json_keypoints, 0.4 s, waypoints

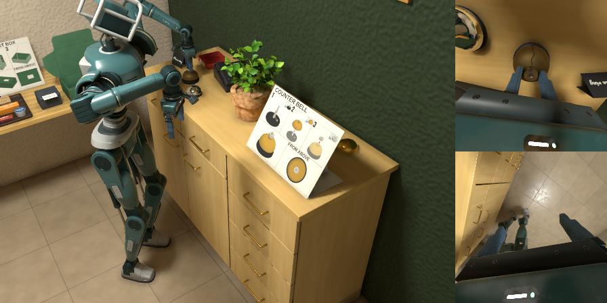R 399 -318 281, 0 0 -100, 0 -100 0, 110. L 198 519 77, 1 -1 -100, -60 80 -2, 34. Base. Camera 891 -1623 1223, -18 77 -61, 98 21 -3
{"right": {"points": [399.2, -318.2, 400.9, 399.2, -253.2, 280.9, 399.2, -383.2, 280.9]}, "left": {"points": [195.9, 520.7, 197.1, 181.5, 540.9, 76.6, 213.7, 497.7, 77.6]}, "base": [0.0, 0.0, 0.000]}

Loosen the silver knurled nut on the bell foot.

{"right": {"points": [399.3, -318.1, 400.8, 399.3, -253.1, 280.8, 399.2, -383.1, 280.8]}, "left": {"points": [196.2, 520.7, 196.3, 191.8, 527.5, 76.1, 203.5, 511.3, 76.4]}}
